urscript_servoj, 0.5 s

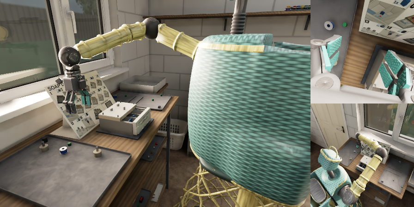R joints 114 -4 73 87 -64 -75 67, 636 304 1073, -1 -1 -100, 27 -96 0, 89. Torso joints 672. Base. Camera -110 729 1397, 54 -76 -37, -81 -58 -1
servoj([1.9842, -0.0637, 1.2731, 1.5101, -1.1150, -1.3073, 1.1704])
rq_move(52)
set_torso([0.672])
set_base([0.000, 0.000, 0.0000])

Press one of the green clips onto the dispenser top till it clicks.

servoj([1.9285, -0.2163, 1.2648, 1.3295, -1.1239, -1.3061, 1.1533])
set_base([0.000, 0.000, 0.0002])
